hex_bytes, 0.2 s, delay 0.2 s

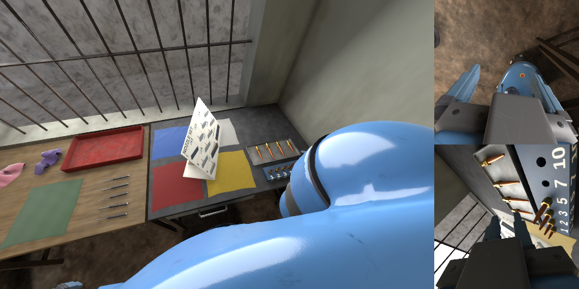R 476 682 417, -44 61 66, -15 68 -72, 27. L -562 778 -165, 0 100 0, 35 0 94, 94. Base. Head -25 54. Camera 1661, 0 81 58, 100 0 0

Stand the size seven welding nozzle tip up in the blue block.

8577B786D73482565AB77800800800800800800000800800800800800
